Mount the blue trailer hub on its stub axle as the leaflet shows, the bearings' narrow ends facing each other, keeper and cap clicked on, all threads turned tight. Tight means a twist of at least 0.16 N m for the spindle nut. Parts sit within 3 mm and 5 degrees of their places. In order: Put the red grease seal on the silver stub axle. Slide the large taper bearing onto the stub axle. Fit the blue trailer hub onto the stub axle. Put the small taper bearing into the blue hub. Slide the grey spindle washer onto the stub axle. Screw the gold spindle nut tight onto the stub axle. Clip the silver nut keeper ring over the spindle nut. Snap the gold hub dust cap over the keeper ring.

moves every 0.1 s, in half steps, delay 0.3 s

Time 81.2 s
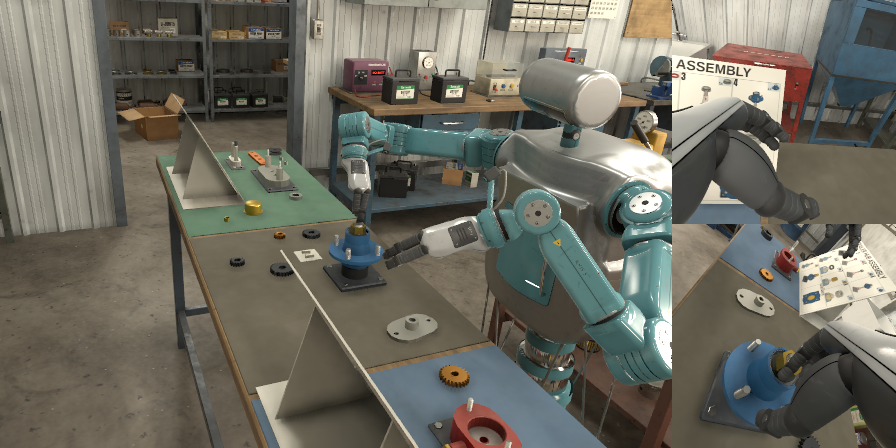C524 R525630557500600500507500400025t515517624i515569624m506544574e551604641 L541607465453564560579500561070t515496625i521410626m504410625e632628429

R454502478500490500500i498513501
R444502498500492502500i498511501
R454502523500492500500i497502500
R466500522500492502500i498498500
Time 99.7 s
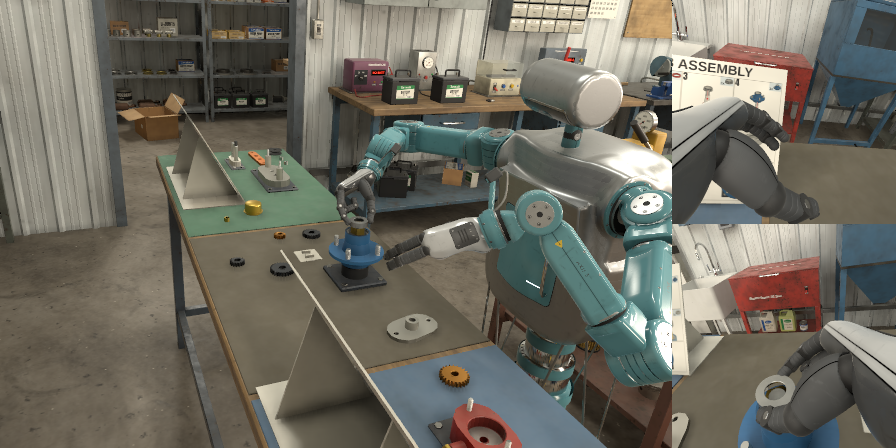C524 R523628546521564426403502474024t516519624i515572625m506545563e562605656 L541607464453564560579500562070t515496625i521410626m504410625e632628429

hold
hold
hold
Rt501504499i500496499
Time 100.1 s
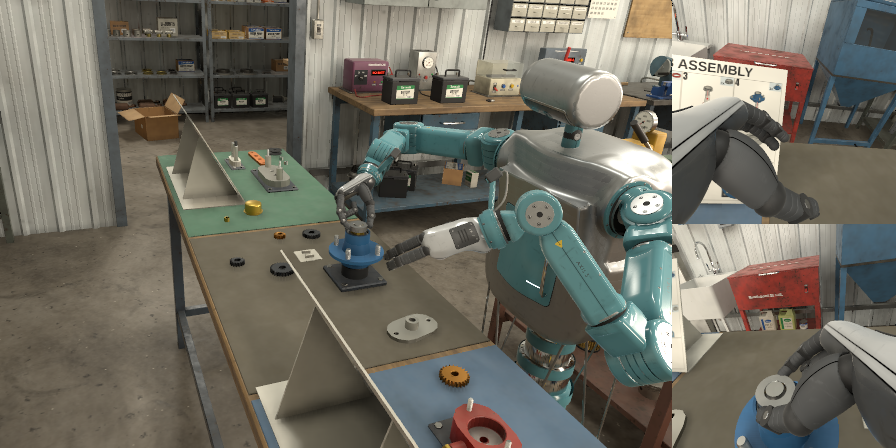C524 R523631547521564426403502474024t516519624i515572625m506545563e562606657 L541607464453564560579500562070t515496625i521410626m504410625e632628429

Rt500499500i500499500
Ri500501500
Rt500499500i500502500
Rt500498500i500502500
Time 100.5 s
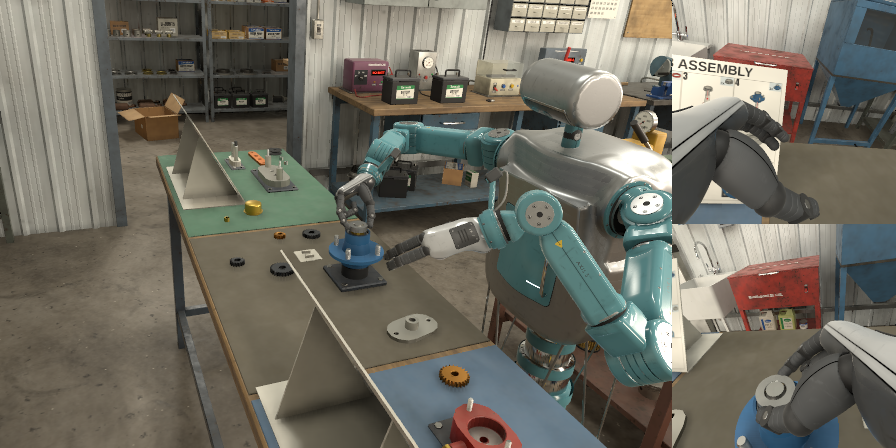C524 R523631547521564426403502474025t516519624i515572625m506545563e562606657 L541607464453564560579500562070t515496625i521410626m504410625e632628429

Rt500497500i500503500
Rt500497500i500503500m500500501
Ri500503500m500499505
Ri500502500m500500506
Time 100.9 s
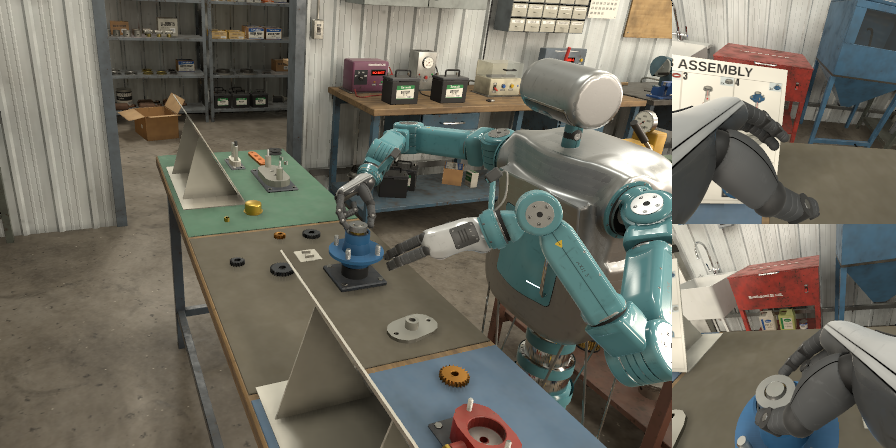C524 R523631547521564426403502474028t516517624i515575625m506545563e562606657 L541607464453564560579500562070t515496625i521410626m504410625e632628429

Rm500500506
R500498500502500502500m500500505
R500492500504500501500m500499505
R500486498511500502500t500506500i500495500
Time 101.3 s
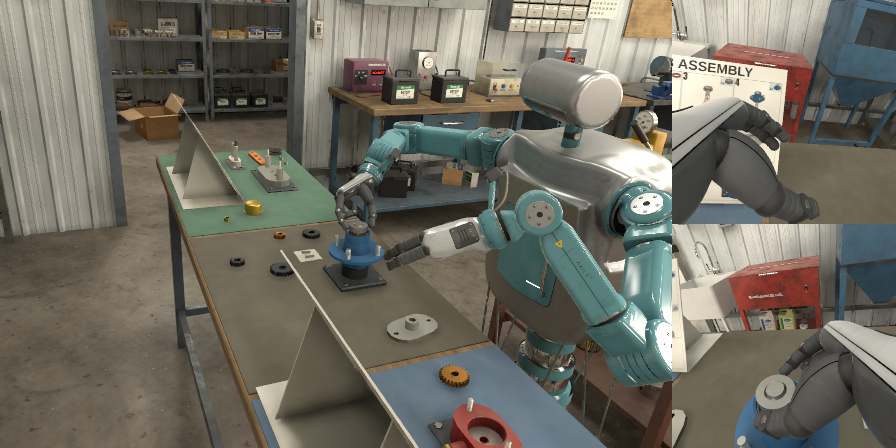C524 R523631547521564426403502474031t516515624i515578625m506545568e562606657 L541607464453564560579500562070t515496625i521410626m504410625e632628429

R502480498518500506500t500512500i500489500
R501482496524500507500t499512500i500488500e479478480
R501486496527500508500t499502500i500498500
R501490496528500508500t500506499i501493499m500500499
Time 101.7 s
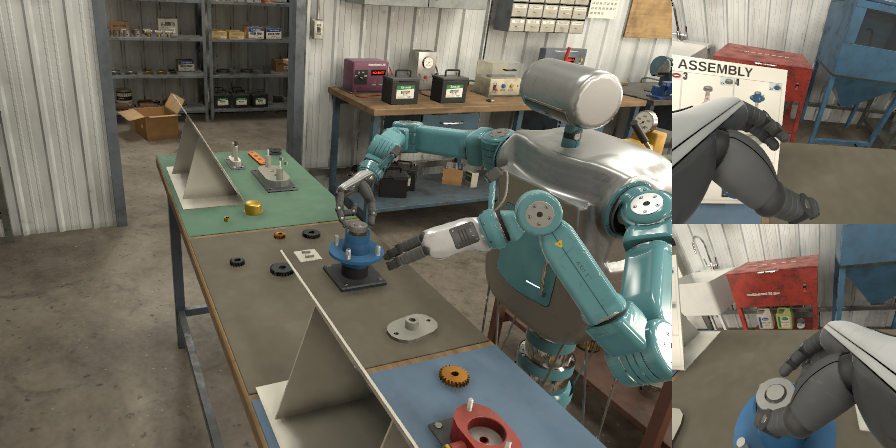C524 R523629547520569430403502475027t516517624i515575625m506544574e561605656 L541607464453564560579500562070t515496625i521410626m504410625e632628429

R503494495529500510500t500503500i500497500m500500501
R501496496529500510500t500504499i500496499m500499500
R501500496528500508500t500500501i499500500m500500501
R501502496524500507500t500502500i500498500
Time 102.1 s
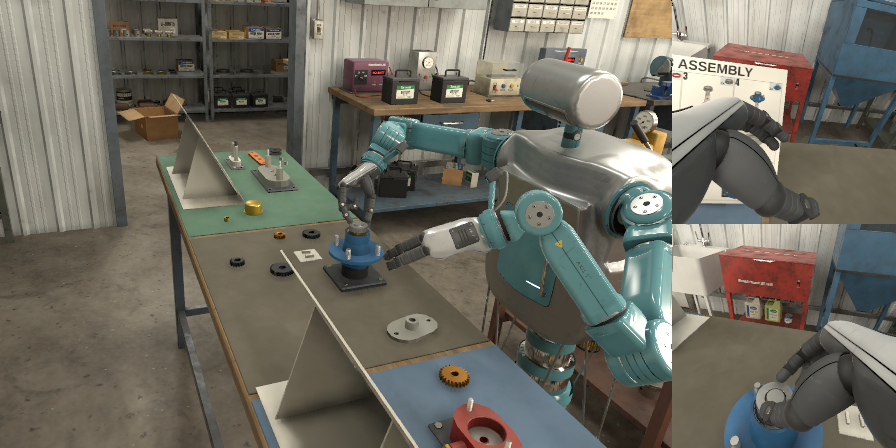C524 R523626546515582444403501475013t515527624i516566625m506544573e557601651 L541607464453564560579500562070t515496625i521410626m504410625e632628429

R501504496520500506500t501508498i501493498m500500498
R502506498513500503500t500499500i500501501m500501500
R500508500t499497501m500500501
R500512500t499495501m500500501
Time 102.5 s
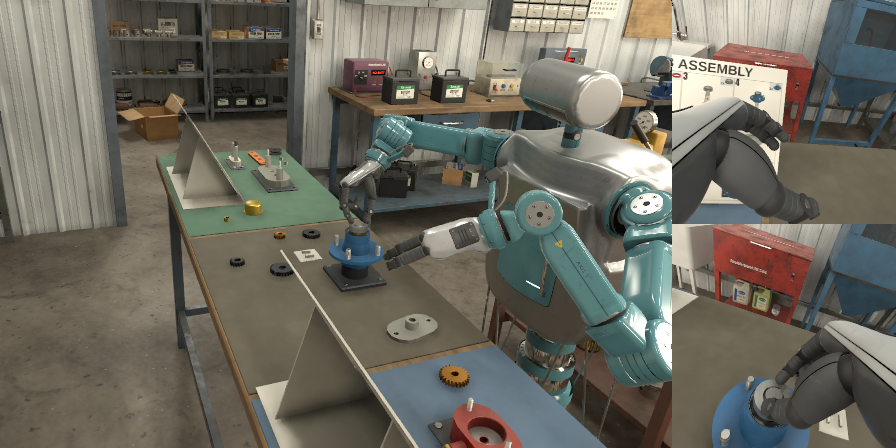C524 R523627546510591460403500475009t515529624i516564625m506543574e552598644 L541607464453564560579500562070t515496625i521410626m504410625e632628429

R500516500t499495501i499504500
R500522500t499495501
R500528500t499494501i499505500
R502528500i499506501
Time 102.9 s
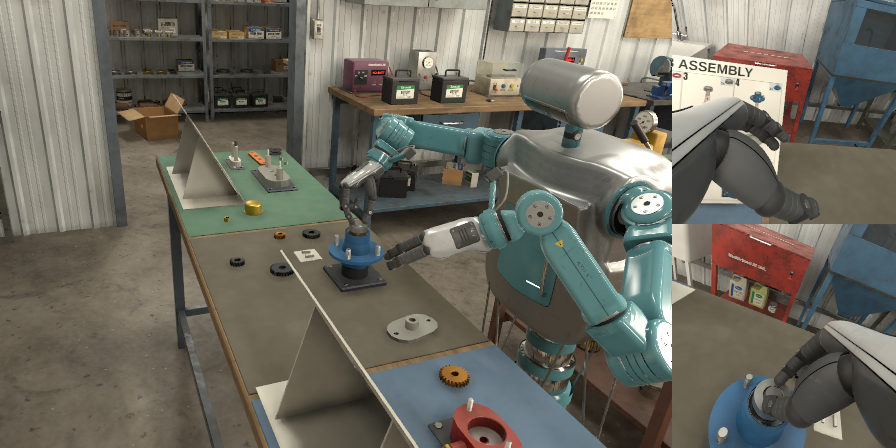C524 R523627546509593464403500475006t516532624i516562625m506543574e550597642 L541607464453564560579500562070t515496625i521410626m504410625e632628429

Rt498494502
R500520500t498499501i499502501
R500512500t499504499i500496499m500500498
R500504500500500498500t499501500i500498500
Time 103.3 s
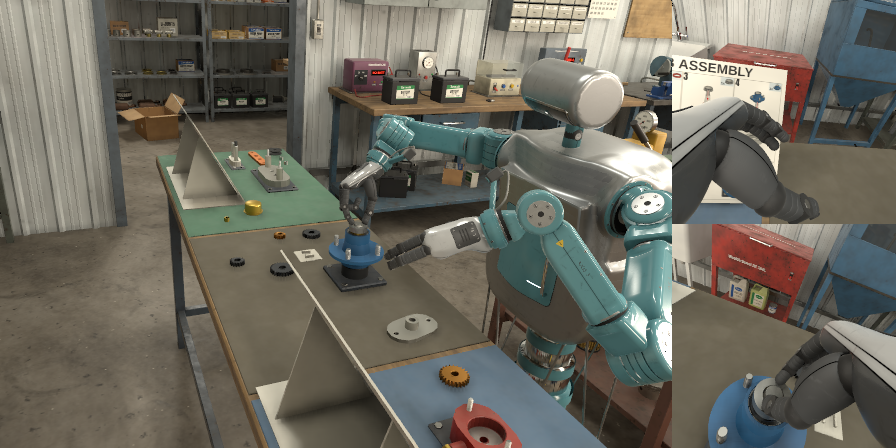C524 R523628546509593463403499475007t517531623i516563624m506543574e551598642 L542607464453564560579500562070t515496625i521410626m504410625e632628429

R500498500493500497500t499493501i500506501m500500499
R498494500485500497500t498484501i499516501m500500501
R499494504478500495500t499482501i499517501m500500502
R499498506474500494500
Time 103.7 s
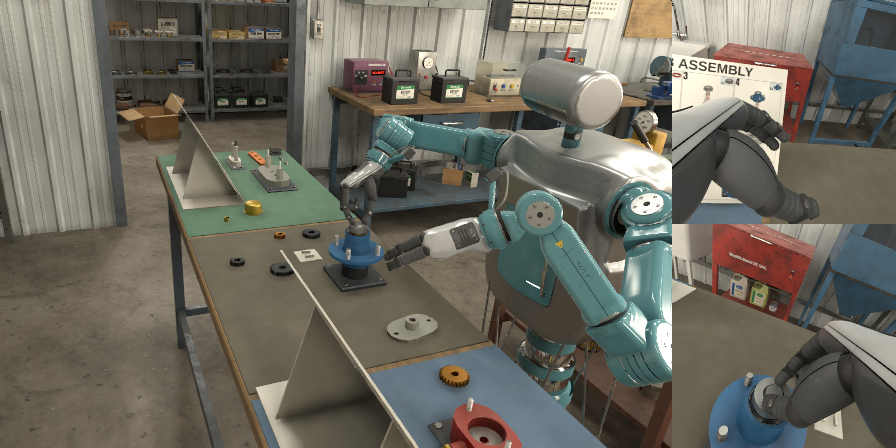C524 R523628546510593464403500475005t517532623i516562624m506543573e551598642 L541607464453564560579500562070t515496625i521410626m504410625e632628429

R499502504472500492500
R499504504470500493500e526510535
R499506504470500493500
R499508504472500492500
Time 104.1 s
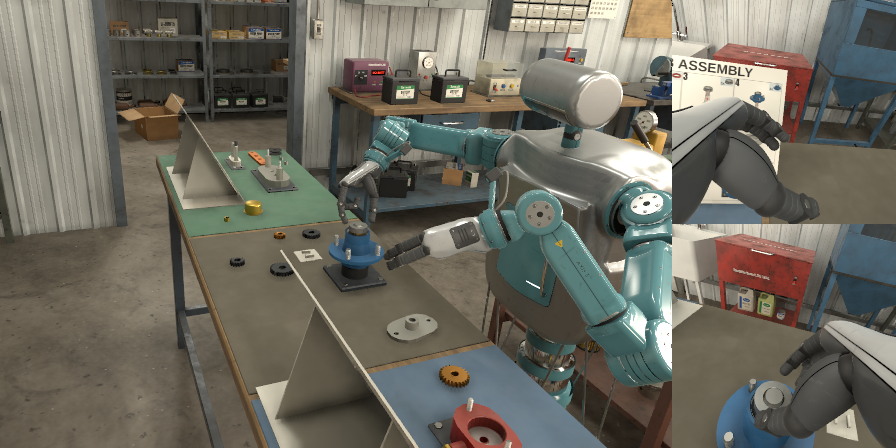C524 R523627546513585450403500475032t515515625i515580626m506543574e554600647 L541607464453564560579500562070t515496625i521410626m504410625e632628429

R499512504474500494500
R499516504478500495500
R498518502485500495500
R498516500491500498500
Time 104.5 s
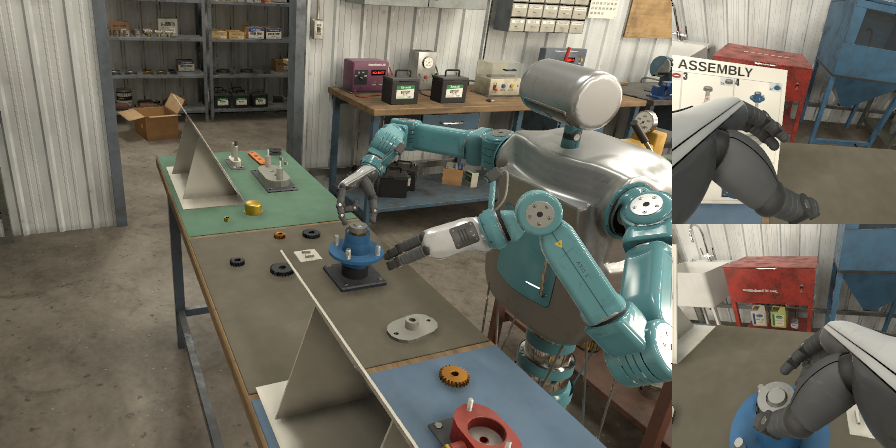C524 R523627546518572433403500475033t515514625i515580626m506543574e559603654 L541607464453564560579500562070t515496625i521410626m504410625e632628429

R500514500496500499500
R500510500
hold
hold
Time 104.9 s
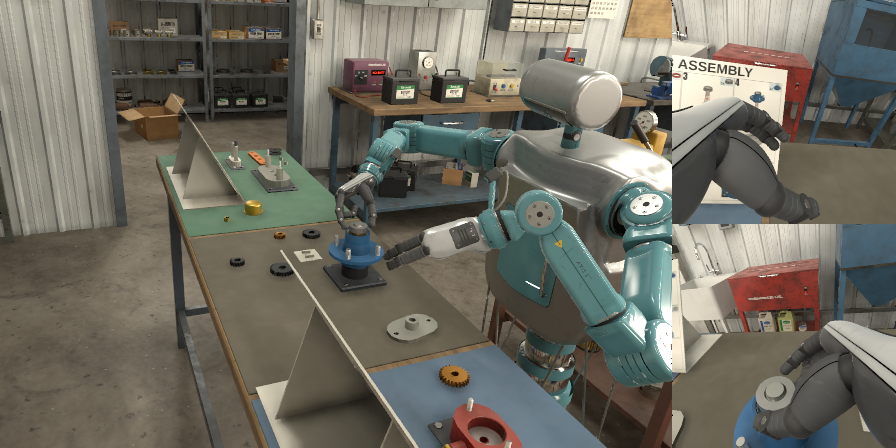C524 R523630547520565427403500474033t515514625i515580626m506543574e562605657 L541607464453564560579500562070t515496625i521410626m504410625e632628429

Rt500505500i500497500
Rt500507500i500495500
Ri500495500
Rt500505500i500494500
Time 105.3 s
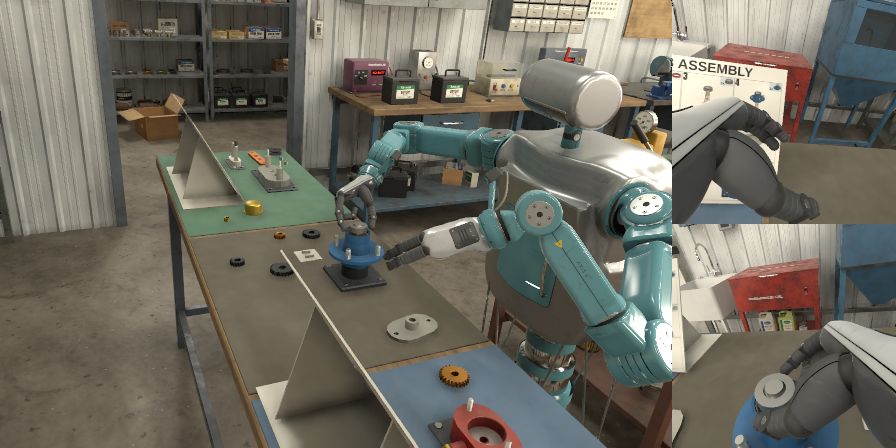C524 R523631547520565426403500474033t515514625i515580626m506543574e562606657 L541607464453564560579500562070t515496625i521410626m504410625e632628429

Rt500500499i500494500
Ri500494500
Rt500505499i501495499m500500499
Rt501513499i502491498m500500497
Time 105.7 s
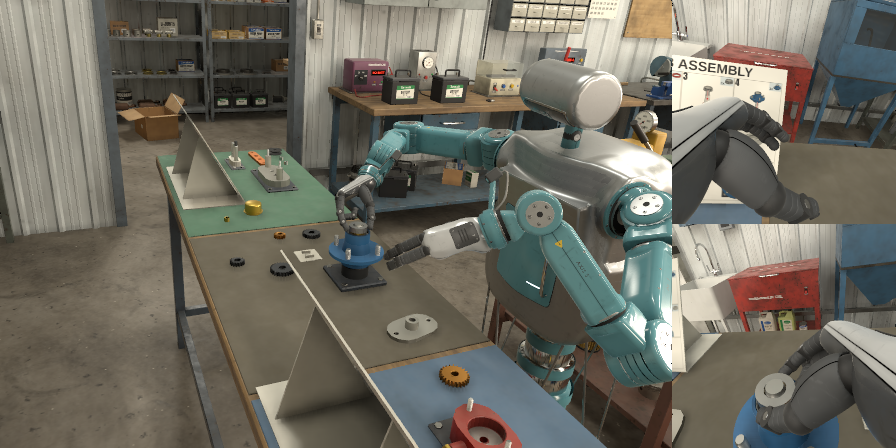C524 R523631547520565426403500474024t515519625i515574626m506543574e562606657 L541607464453564560579500562070t515496625i521410626m504410625e632628429

Rt501519497i502485496
Rm500500497
Rt501518496i501484496m500500497
R500496500m500500497
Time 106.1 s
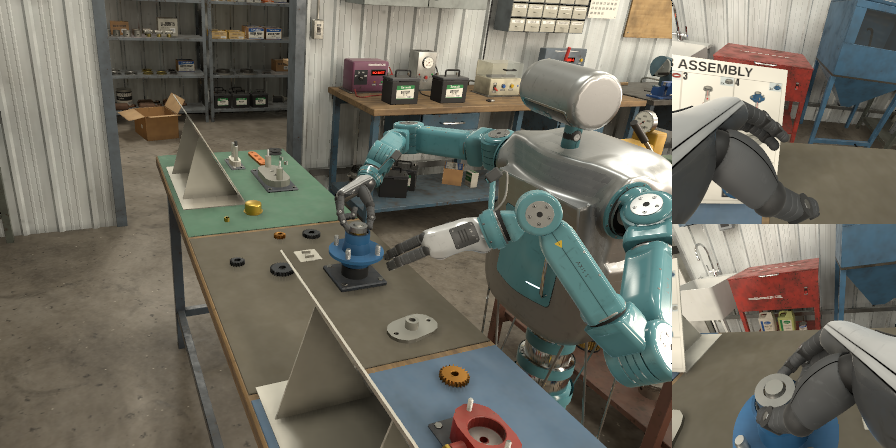C524 R523631547520565426403500474023t515520624i516572626m506544572e562606657 L541607464453564560579500562070t515496625i521410626m504410625e632628429

R500494500t501517496i502484496m500500497
R500494500m500500497
R500492500
Rm500500497
hold
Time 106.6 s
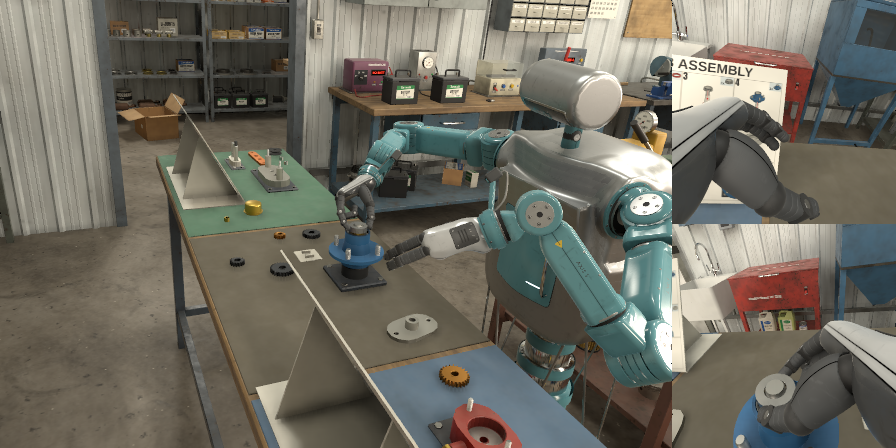C524 R523631546520565426403500474022t515520624i515572625m507544568e562606657 L541607464453564560579500562070t515496625i521410626m504410625e632628429

hold
Rt501509499i501492499
Rt501500500i501500500m500500501
Rt500499500i500501500
